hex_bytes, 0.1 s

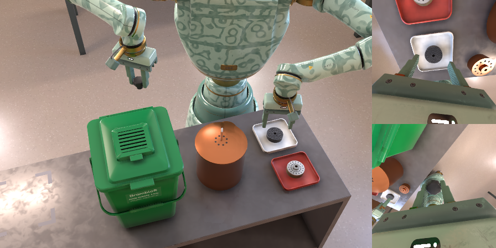R -153 857 866, 1 100 0, -93 1 37, 32. L 274 1060 868, -1 100 -1, -100 -1 7, 72. Base. Camera 1131, -2 77 64, 100 2 0

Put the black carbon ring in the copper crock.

800800800800800800CC97FA80184380080080057A800800800
